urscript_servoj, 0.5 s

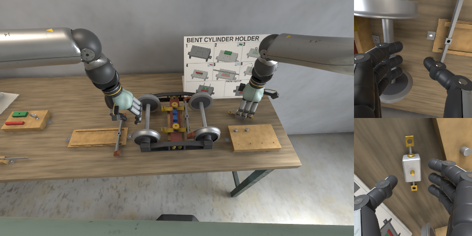R joints 97 31 -124 68 -63 18 -34, 626 -297 66, -3 2 -100, -96 28 4, 48, tips 0 -34 145, 23 31 147, 0 32 147, -23 31 146. L joints 103 43 -113 108 -67 7 68, 514 192 137, 2 -13 -99, -7 99 -13, 32, tips 0 26 145, 23 -24 146, 0 -24 147, -23 -24 146. Torso joints 806. Base. Head 1 54. Camera 130 1 673, 58 1 -81, 2 -100 0
servoj([1.6894, 0.5397, -2.1718, 1.1951, -1.1077, 0.3181, -0.5992]) # right
rq_move(159) # right
set_thumb([0.000, -0.034, 0.145]) # right
set_index([0.023, 0.031, 0.147]) # right
set_middle([0.000, 0.032, 0.147]) # right
set_ring([-0.023, 0.031, 0.146]) # right
servoj([1.7978, 0.7582, -1.9661, 1.8808, -1.1642, 0.1224, 1.1866]) # left
rq_move(191) # left
set_thumb([0.000, 0.026, 0.145]) # left
set_index([0.023, -0.024, 0.146]) # left
set_middle([0.000, -0.024, 0.147]) # left
set_ring([-0.023, -0.024, 0.146]) # left
set_torso([0.806])
set_base([0.000, 0.000, 0.0000])
set_head([0.0216, 0.9436])

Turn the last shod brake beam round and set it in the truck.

servoj([1.6881, 0.5379, -2.1725, 1.1915, -1.1071, 0.3193, -0.6005]) # right
set_middle([0.000, 0.031, 0.147]) # right
set_ring([-0.023, 0.032, 0.146]) # right
servoj([1.7147, 0.8918, -2.0538, 1.8438, -1.0908, 0.0410, 1.0072]) # left
set_base([0.000, 0.000, 0.0001])
set_head([0.0230, 0.9429])
